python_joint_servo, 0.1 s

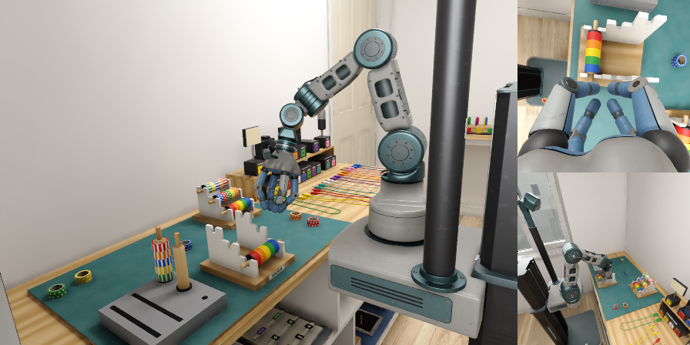R joints 74 -84 8 126 -29 36 68, 402 32 936, 4 40 -92, 78 -58 -22, 24, tips 0 -22 157, 22 0 157, 0 21 157, -21 0 157. Torso joints 575. Base. Camera -181 799 1294, 61 -75 -26, -78 -62 -7
arm.servo_j([1.293, -1.470, 0.141, 2.192, -0.498, 0.631, 1.187])
arm.gripper.move(0.024)
arm.move_thumb(0.000, -0.022, 0.157)
arm.move_index(0.022, 0.000, 0.157)
arm.move_middle(0.000, 0.021, 0.157)
arm.move_ring(-0.021, 0.000, 0.157)
torso.move(0.575)
base.move(0.000, 0.000, 0.000)

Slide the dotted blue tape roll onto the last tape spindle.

arm.servo_j([1.140, -1.492, 0.143, 2.064, -0.308, 0.770, 1.202])
arm.gripper.move(0.026)
arm.move_thumb(0.000, -0.023, 0.157)
arm.move_middle(0.000, 0.022, 0.157)
arm.move_ring(-0.022, 0.000, 0.158)
